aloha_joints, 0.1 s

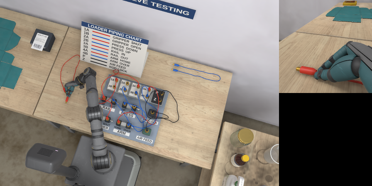R joints -25 58 4 62 51 83 -62, 387 352 6, -72 3 -70, 4 100 0, 0, tips 15 33 106, 14 45 106, 6 37 55. Torso joints 493. Base. Camera -35 -222 1957, 28 7 -96, 30 -95 2
[-0.437, 1.015, 0.069, 1.087, 0.892, 1.445, -1.084, 0.00, 0.015, 0.033, 0.106, 0.014, 0.045, 0.106, 0.006, 0.037, 0.055, 0.493, 0.000, 0.000, 0.000]

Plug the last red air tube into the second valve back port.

[-0.434, 0.927, 0.076, 1.089, 0.887, 1.494, -1.013, 0.00, 0.014, 0.042, 0.103, 0.015, 0.037, 0.103, 0.006, 0.037, 0.055, 0.493, 0.000, 0.000, 0.000]
